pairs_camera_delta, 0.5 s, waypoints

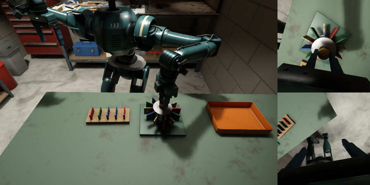R -416 -248 702, 0 74 68, -91 -27 30, 110. L 109 41 648, 0 74 68, 28 65 -71, 35. Base. Camera 598, 0 -74 -67

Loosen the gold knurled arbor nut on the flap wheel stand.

R: position x=+0 y=+0 z=+0 | L: position x=+0 y=-2 z=-1 rotation rx=+0.3 ry=+12.8 rz=+11.9 grip=+8 | base forward=+0 left=+0 turn_left=+0.0
